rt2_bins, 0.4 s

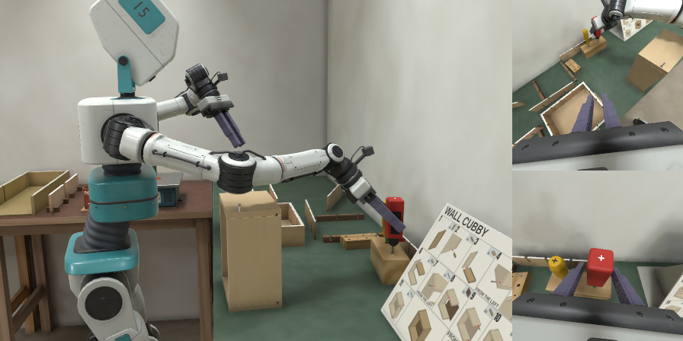R 749 -363 159, 67 -21 -71, -30 -95 -1, 66. L 403 13 348, 42 -39 -82, -68 -73 0, 20. Base. Camera 37 -1553 577, 26 95 -20, 96 -26 -2

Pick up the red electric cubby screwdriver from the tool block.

0 130 127 126 128 129 128 252 128 128 128 128 128 128 215 128 128 128
